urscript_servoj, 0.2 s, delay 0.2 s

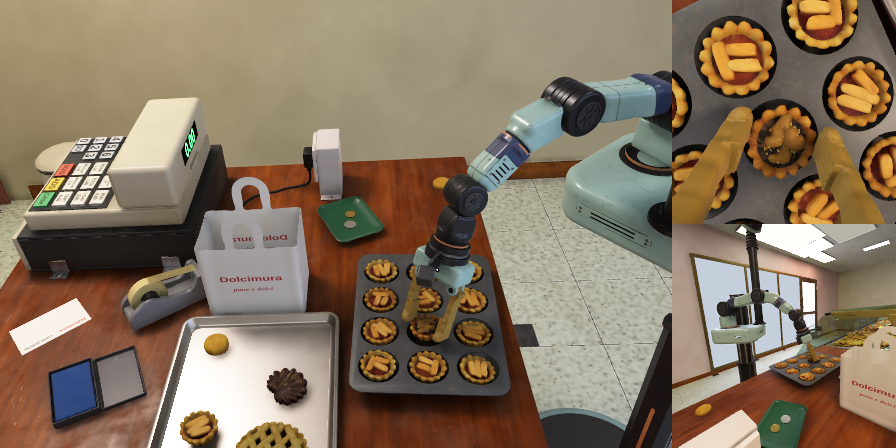R joints -77 69 58 12 33 -28, 144 464 54, -3 36 -93, 100 10 0, 50. Torso joints 870. Camera -350 971 795, 65 -45 -60, -61 -79 -6
servoj([-1.3359, 1.2071, 1.0182, 0.2160, 0.5719, -0.4940])
rq_move(127)
set_torso([0.870])

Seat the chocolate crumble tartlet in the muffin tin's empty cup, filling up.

servoj([-1.3348, 1.2265, 1.0033, 0.2178, 0.5677, -0.4972])
rq_move(130)
